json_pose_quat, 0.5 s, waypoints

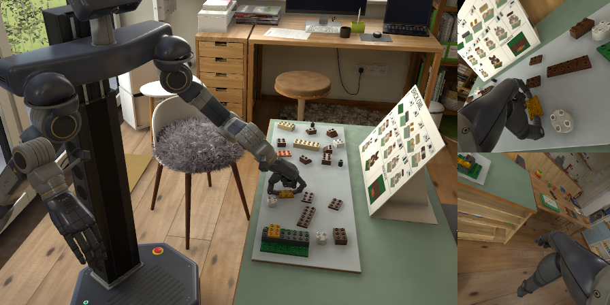R 335 -329 895, 0 0 -100, 100 1 0, 96, tips 15 -12 123, 21 106 124, 4 106 125, -13 107 122, -28 104 102. L 488 274 771, 0 1 -100, -71 -70 -1, 26, tips 16 -19 107, 17 -76 108, 6 -44 66, -10 -41 59, -21 -41 53. Base. Camera 1083 -692 1601, -56 65 -51, 76 65 0
{"right": {"position": [0.335, -0.329, 0.895], "rotation": [0.000, -0.704, -0.710, 0.001], "gripper": 0.096, "thumb": [0.015, -0.012, 0.123], "index": [0.021, 0.106, 0.124], "middle": [0.004, 0.106, 0.125], "ring": [-0.013, 0.107, 0.122], "little": [-0.028, 0.104, 0.102]}, "left": {"position": [0.488, 0.274, 0.771], "rotation": [0.004, -0.923, 0.385, 0.002], "gripper": 0.026, "thumb": [0.016, -0.019, 0.107], "index": [0.017, -0.076, 0.108], "middle": [0.006, -0.044, 0.066], "ring": [-0.010, -0.041, 0.059], "little": [-0.021, -0.041, 0.053]}, "base": [0.000, 0.000, 0.000]}

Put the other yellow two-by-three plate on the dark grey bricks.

{"right": {"position": [0.335, -0.329, 0.894]}, "left": {"position": [0.499, 0.263, 0.800], "rotation": [0.004, -0.894, 0.448, 0.002], "gripper": 0.011, "thumb": [0.016, -0.023, 0.106], "index": [0.017, -0.072, 0.106], "middle": [0.006, -0.045, 0.063], "ring": [-0.010, -0.042, 0.056], "little": [-0.021, -0.041, 0.051]}}
